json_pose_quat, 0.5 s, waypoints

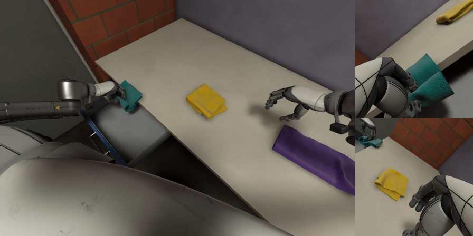R 533 -193 988, 9 13 -99, 57 81 16, 45, tips 14 20 134, 25 81 135, 6 81 135, -12 82 131. L 462 488 825, 20 -9 -98, -90 38 -22, 8, tips 17 -41 132, 24 -64 135, 6 -66 135, -12 -63 132. Base. Head 22 58. Camera 117 27 1431, 49 20 -85, 37 -93 0
{"right": {"position": [0.533, -0.193, 0.988], "rotation": [0.023, 0.303, 0.950, 0.075], "gripper": 0.045, "thumb": [0.014, 0.020, 0.134], "index": [0.025, 0.081, 0.135], "middle": [0.006, 0.081, 0.135], "ring": [-0.012, 0.082, 0.131]}, "left": {"position": [0.462, 0.488, 0.825], "rotation": [0.060, -0.547, 0.830, -0.094], "gripper": 0.008, "thumb": [0.017, -0.041, 0.132], "index": [0.024, -0.064, 0.135], "middle": [0.006, -0.066, 0.135], "ring": [-0.012, -0.063, 0.132]}, "base": [0.000, 0.000, 0.000], "head": [0.384, 1.012]}

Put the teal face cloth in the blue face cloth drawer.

{"right": {"position": [0.533, -0.193, 0.987], "thumb": [0.013, 0.020, 0.134]}, "left": {"position": [0.436, 0.499, 0.770], "rotation": [0.080, -0.544, 0.826, -0.124], "gripper": 0.000, "thumb": [0.018, -0.056, 0.127], "index": [0.023, -0.053, 0.131], "middle": [0.006, -0.061, 0.133], "ring": [-0.011, -0.062, 0.131]}}
